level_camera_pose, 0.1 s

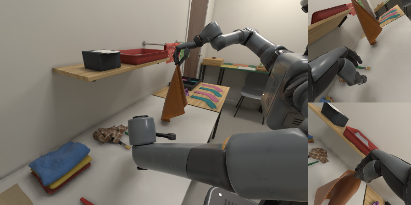R 139 133 807, -24 96 11, -89 -26 37, 1, tips 19 36 124, 24 54 126, 6 52 125, -13 48 121. L -21 387 457, -2 96 27, 5 27 -96, 41, tips 17 -18 124, 26 -76 124, 6 -76 125, -15 -76 121. Base. Camera 1317, 1 43 90, 100 -2 0
R535533452476596511411474537001t500500500i500500500m500500500r500500500 L495597364498596527505527404041t500500500i500500500m500500500r500500500 B500500500

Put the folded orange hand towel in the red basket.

R534533452475596511411473537000t505543475i498470485m500487493 L495597365500596529505529404041r500499500
